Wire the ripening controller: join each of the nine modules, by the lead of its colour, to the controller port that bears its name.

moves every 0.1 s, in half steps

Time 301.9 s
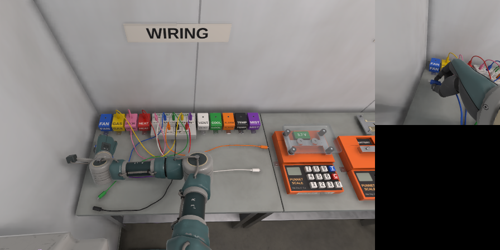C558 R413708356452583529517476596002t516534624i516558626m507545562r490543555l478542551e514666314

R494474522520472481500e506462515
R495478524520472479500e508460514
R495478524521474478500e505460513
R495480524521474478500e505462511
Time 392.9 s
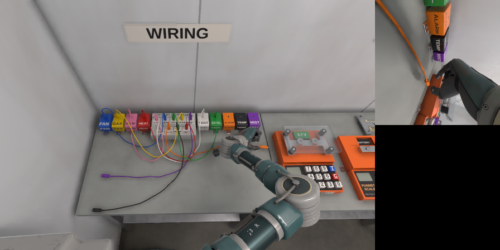C558 R586718364579561490512501599013t516527625i515567626m507544574r490540566l478539559e572638284

hold
R498500496
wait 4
R499498498
hold
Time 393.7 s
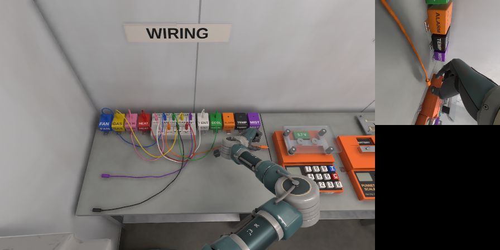C558 R586719364579561490512501599013t516527625i515567626m507544574r490540566l478539559e572638283

hold
hold
R514508503501502497500e493502509
R531520507501504497500
R535530507
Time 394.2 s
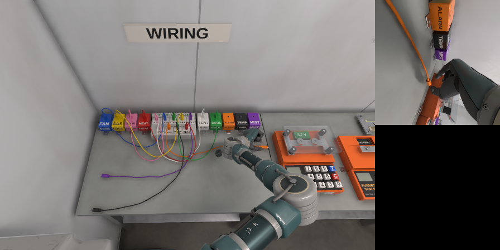C558 R590721365579560489513501599013t516527625i515567626m507544574r490540566l478539559e571639285

R531532502500504500500e494532502
R523528497
R513522495
R504510498
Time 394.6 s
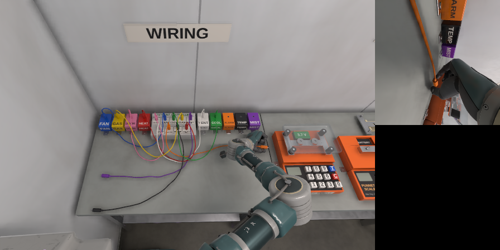C558 R595727365579560487515501599013t515527625i515567626m507544574r490540566l478539559e570643285

hold
hold
R499502498t501504500i500496500
R498500496500500500500t501506500i501495500
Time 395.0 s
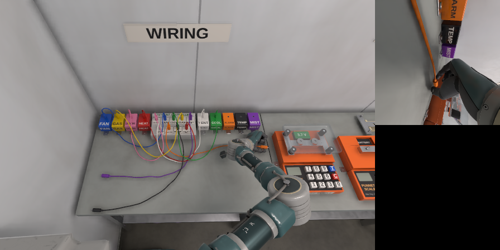C558 R595727365579560488515500599012t514527625i515566626m507544574r490540566l478539559e570644285

Ri501494500
R498500496t501506500i501493500
Rt501505500i501493500
Rt500505500i501492499
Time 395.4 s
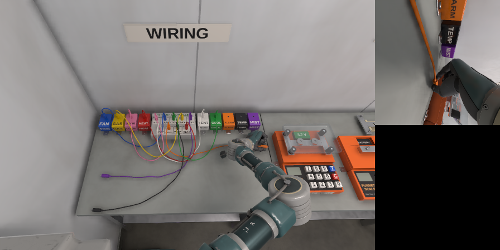C558 R595727365579560488515500599004t515534625i515562627m507544574r490540566l478539559e570644285

Rt501506498i502490497
Rt502519493i504478492m500500497r500500498l501500499
Rt504530486i506468484r500500497l501500497
Rt504533484i507465482m500500497
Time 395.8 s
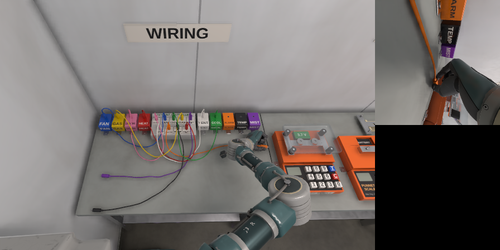C558 R595727366579560488515500599001t515536624i516560626m507544572r490540564l479539558e570644285

Ri507464481m500500497r500500497l501500498
Rm500500497r500500497l500500498
R498496494m500500497l500500498
R497478497m500500497r500500497l500500498
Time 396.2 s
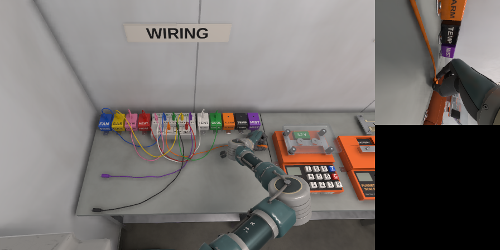C558 R595727365579560488515500599000t515537624i516559626m507544568r490540561l479540555e570644285

R494454500501500502500t504529487i506467484m500500497l500501498
R487436510503500512500t503521491i505475489m500500497r500501497l500501498
R481430517505500524500t502515495i503481493m500500497l500501498
R476438521507502534500m500500497r500501498l500501498
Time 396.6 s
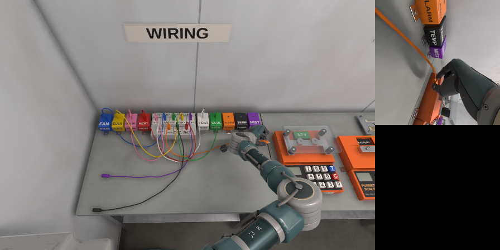C558 R593716367574567489515500599001t515536624i515559626m507544565r490541558l478541552e573638281

R472450522507502538500m500501498
R470458527508502540500i503482493r499501499l500501499e505478496
R468464528508502540500
R466466529508502540500
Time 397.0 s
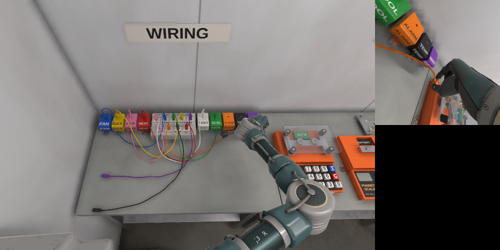C558 R586708373552585492517499599002t515535625i516559626m507545563r490542556l478542551e575634279

R466470529508502540500r500502499
R466472529509502537500
R466476529509502537500
R466480529508502540500
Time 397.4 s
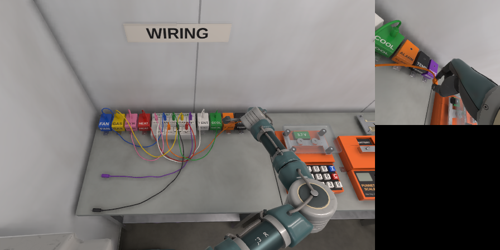C558 R578703380526597497519498598002t515535625i516559626m507545563r490543555l478542550e575633279

R466482529508502540500
R466482529510502539500
R466484529510502539500
R466488529508500540500
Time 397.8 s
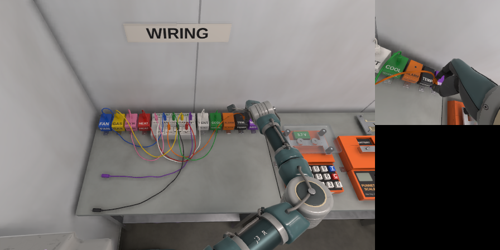C558 R571700387497600503521498598002t515535625i516559626m507545563r490543555l478542550e573634281

R468490528507500538500e486512523
R470494527507502538500
R469496526510502539500
R473504524510502539500
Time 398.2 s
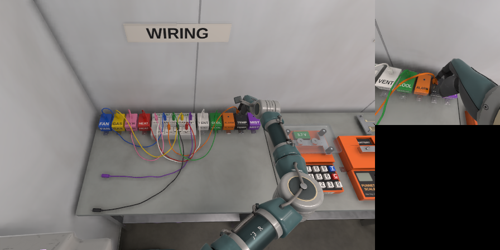C558 R564698394470595509523498597002t515535625i516559626m507545563r490543555l478542550e571638285

R477508522510502539500
R479518522508502540500
R482526520507502538500t503518494i503483494
R486532514506502526500
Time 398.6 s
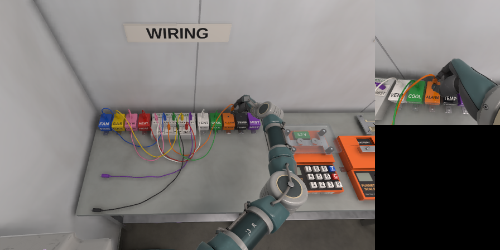C558 R559701400445582515524499597002t515535625i516559626m507545563r490543555l478542550e566647290

R490530508
R494516502501500502500
hold
hold
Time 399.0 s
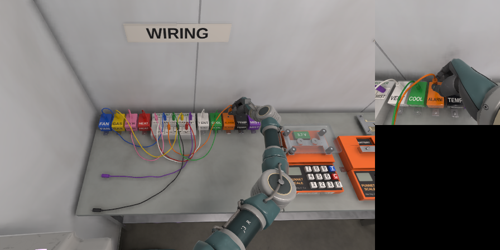C558 R558706402441579516525499597002t515535625i516559626m507545563r490543555l478542550e563651292

hold
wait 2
R497494497
hold
hold
